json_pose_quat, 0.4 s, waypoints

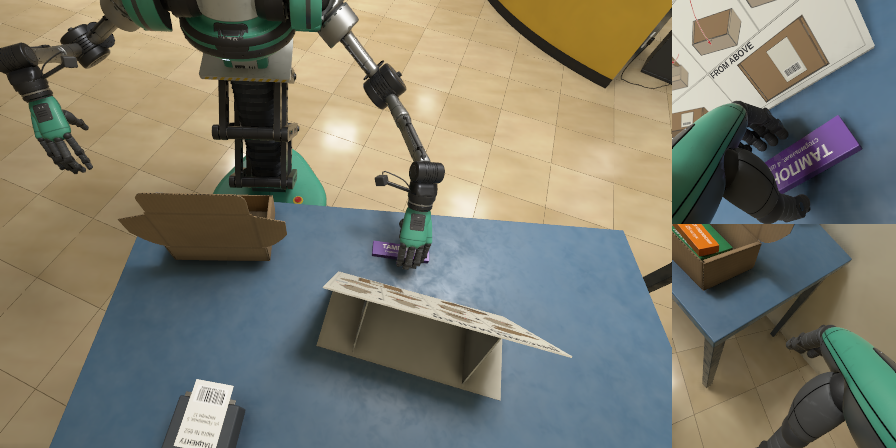R 401 -355 928, -14 11 -98, 94 31 -10, 96, tips 15 -19 119, 20 109 123, 4 113 121, -12 114 118, -28 111 98. L 611 467 803, -1 0 -100, -99 12 1, 66, tips 15 -6 124, 21 -87 125, 4 -87 125, -12 -88 122, -27 -87 109. Base. Camera 1045 259 1631, -52 4 -85, 0 100 4
{"right": {"position": [0.401, -0.355, 0.928], "rotation": [0.088, -0.586, -0.805, -0.001], "gripper": 0.096, "thumb": [0.015, -0.019, 0.119], "index": [0.020, 0.109, 0.123], "middle": [0.004, 0.113, 0.121], "ring": [-0.012, 0.114, 0.118], "little": [-0.028, 0.111, 0.098]}, "left": {"position": [0.611, 0.467, 0.803], "rotation": [0.006, 0.663, -0.749, -0.002], "gripper": 0.066, "thumb": [0.015, -0.006, 0.124], "index": [0.021, -0.087, 0.125], "middle": [0.004, -0.087, 0.125], "ring": [-0.012, -0.088, 0.122], "little": [-0.027, -0.087, 0.109]}, "base": [0.000, 0.000, 0.000]}

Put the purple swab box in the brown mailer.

{"right": {"thumb": [0.016, -0.020, 0.119], "index": [0.021, 0.113, 0.121], "little": [-0.028, 0.111, 0.097]}, "left": {"position": [0.611, 0.468, 0.795], "rotation": [0.004, 0.663, -0.748, -0.002], "gripper": 0.057, "thumb": [0.015, -0.014, 0.124], "index": [0.021, -0.082, 0.125], "middle": [0.004, -0.081, 0.125], "ring": [-0.012, -0.083, 0.122], "little": [-0.028, -0.082, 0.109]}}
